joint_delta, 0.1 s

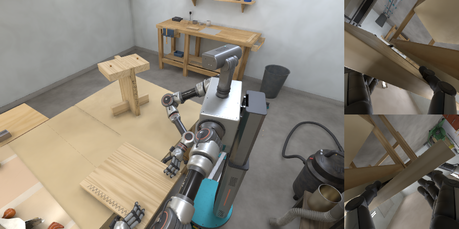R joints 65 -4 -127 117 -22 -66 42, 283 252 33, 38 84 -39, -66 54 52, 82, tips 0 -55 145, 23 56 146, 0 44 147, -23 44 147. L joints 57 83 -110 68 -7 94 -20, 370 515 33, 0 -97 -26, 83 15 -53, 77, tips 0 49 145, 23 -58 146, 0 -46 147, -23 -46 147. Torso joints 733. Base. Camera 57 864 996, 22 -73 -64, -96 -30 0

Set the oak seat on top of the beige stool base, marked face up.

R527485500520531474480483t500513501i500487501m500498500r500498500 L514522513530482482491502t500499500i500508501m500497500r500497500 T501
